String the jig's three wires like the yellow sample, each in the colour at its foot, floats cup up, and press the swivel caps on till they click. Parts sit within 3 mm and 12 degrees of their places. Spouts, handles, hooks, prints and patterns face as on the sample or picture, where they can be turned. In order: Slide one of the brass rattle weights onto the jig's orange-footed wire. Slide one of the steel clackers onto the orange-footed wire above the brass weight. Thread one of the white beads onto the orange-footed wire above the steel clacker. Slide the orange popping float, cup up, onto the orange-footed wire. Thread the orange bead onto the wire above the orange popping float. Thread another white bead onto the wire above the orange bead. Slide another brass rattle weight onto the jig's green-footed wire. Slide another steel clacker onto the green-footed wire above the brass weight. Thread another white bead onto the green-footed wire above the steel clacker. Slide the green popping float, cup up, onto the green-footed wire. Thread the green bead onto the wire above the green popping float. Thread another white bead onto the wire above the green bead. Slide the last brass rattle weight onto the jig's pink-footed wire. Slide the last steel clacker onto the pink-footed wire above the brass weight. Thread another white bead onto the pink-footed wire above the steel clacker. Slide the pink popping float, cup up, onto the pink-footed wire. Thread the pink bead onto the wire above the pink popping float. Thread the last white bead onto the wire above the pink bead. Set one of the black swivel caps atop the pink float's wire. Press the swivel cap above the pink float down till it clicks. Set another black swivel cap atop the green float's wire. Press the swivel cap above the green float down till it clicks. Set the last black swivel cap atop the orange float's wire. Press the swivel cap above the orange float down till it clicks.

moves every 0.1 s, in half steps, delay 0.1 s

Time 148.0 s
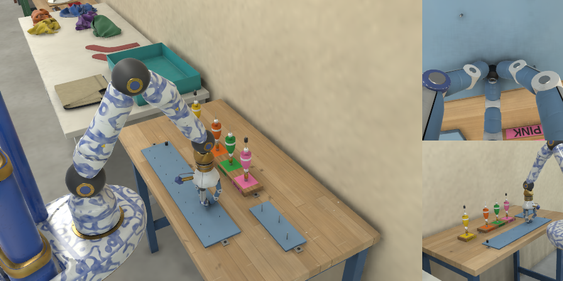C535 R481742503500600500527500596010t500487647i511507648m489507648e439612481

R500486500t500507495i489493493m511494493
R500470500t500511493i485491489m515491489
R503448506500498500500i486492491m514492491
R506430517500496500500
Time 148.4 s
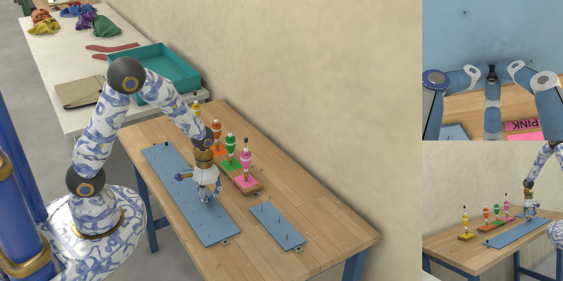C535 R481737503500600500527500596007t500487646i510505647m490506646e437611480

R514422532500494500500i487493492
R520422547500492500500m513492492
R525426558500492502500
R528428564500490502500
